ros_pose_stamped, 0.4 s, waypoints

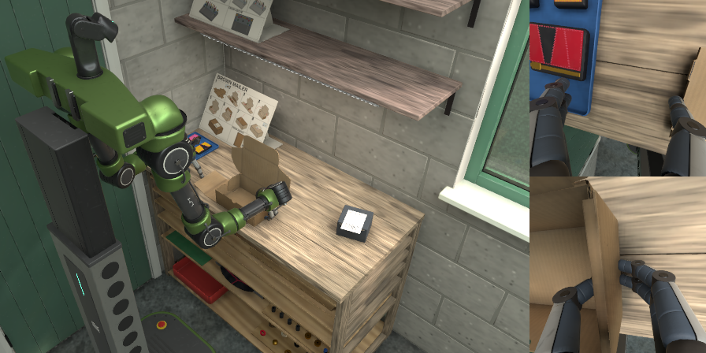R 565 -164 881, 21 17 -96, 4 -99 -16, 3, tips 0 -13 143, 12 7 145, -12 7 144. L 549 299 900, 20 22 -95, 6 -97 -22, 126, tips 0 81 142, 12 -74 147, -12 -74 147. Camera -544 -1165 2274, 58 53 -62, 67 -74 0
right_pose: {position: {x: 0.5651, y: -0.1636, z: 0.8807}, orientation: {x: -0.991, y: -0.011, z: -0.107, w: 0.084}}
right_gripper: {position: 0.0034}
right_thumb: {thumb_x: 0.0000, thumb_y: -0.0133, thumb_z: 0.1429}
right_index: {index_x: 0.0115, index_y: 0.0073, index_z: 0.1445}
right_middle: {middle_x: -0.0115, middle_y: 0.0072, middle_z: 0.1444}
left_pose: {position: {x: 0.5486, y: 0.2993, z: 0.9000}, orientation: {x: -0.988, y: -0.017, z: -0.103, w: 0.112}}
left_gripper: {position: 0.1261}
left_thumb: {thumb_x: 0.0000, thumb_y: 0.0813, thumb_z: 0.1422}
left_index: {index_x: 0.0115, index_y: -0.0738, index_z: 0.1469}
left_middle: {middle_x: -0.0115, middle_y: -0.0739, middle_z: 0.1467}

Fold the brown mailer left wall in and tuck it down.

right_pose: {position: {x: 0.5640, y: -0.1614, z: 0.8780}, orientation: {x: -0.991, y: -0.011, z: -0.105, w: 0.087}}
right_gripper: {position: 0.0000}
right_thumb: {thumb_x: 0.0000, thumb_y: 0.0121, thumb_z: 0.1289}
right_index: {index_x: 0.0115, index_y: -0.0127, index_z: 0.1340}
right_middle: {middle_x: -0.0115, middle_y: -0.0129, middle_z: 0.1338}
left_pose: {position: {x: 0.5483, y: 0.2762, z: 0.9213}, orientation: {x: -0.988, y: -0.016, z: -0.103, w: 0.112}}
left_thumb: {thumb_x: 0.0000, thumb_y: 0.0777, thumb_z: 0.1440}
left_index: {index_x: 0.0115, index_y: -0.0742, index_z: 0.1467}
left_middle: {middle_x: -0.0115, middle_y: -0.0743, middle_z: 0.1465}
